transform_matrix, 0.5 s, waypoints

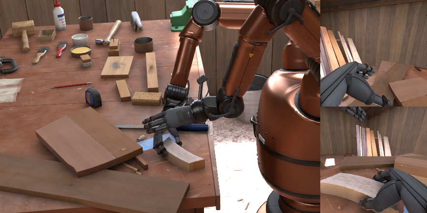R 487 85 24, -33 66 -68, 82 56 14, 44, tips 13 9 105, 17 66 105, 3 65 105, -10 64 102. L 520 246 232, 63 -56 -54, -73 -65 -18, 70, tips 13 2 105, 18 -81 106, 3 -81 105, -10 -81 102. Camera 462 1541 985, 3 -88 -48, -100 -1 -6
right matrix: -0.467 0.819 -0.334 0.487 0.509 0.558 0.656 0.085 0.723 0.136 -0.677 0.024; gripper: 0.044; thumb: 0.013 0.009 0.105; index: 0.017 0.066 0.105; middle: 0.003 0.065 0.105; ring: -0.010 0.064 0.102
left matrix: 0.254 -0.735 0.629 0.520 -0.510 -0.654 -0.558 0.246 0.822 -0.179 -0.541 0.232; gripper: 0.070; thumb: 0.013 0.002 0.105; index: 0.018 -0.081 0.106; middle: 0.003 -0.081 0.105; ring: -0.010 -0.081 0.102

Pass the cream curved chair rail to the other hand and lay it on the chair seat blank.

right matrix: -0.467 0.818 -0.334 0.497 0.508 0.558 0.656 0.085 0.723 0.137 -0.677 0.074; gripper: 0.030; thumb: 0.014 0.047 0.093; index: 0.017 0.043 0.099; middle: 0.004 0.055 0.102; ring: -0.010 0.059 0.101
left matrix: 0.249 -0.737 0.629 0.521 -0.508 -0.652 -0.563 0.246 0.825 -0.179 -0.536 0.232; gripper: 0.071; index: 0.018 -0.082 0.105
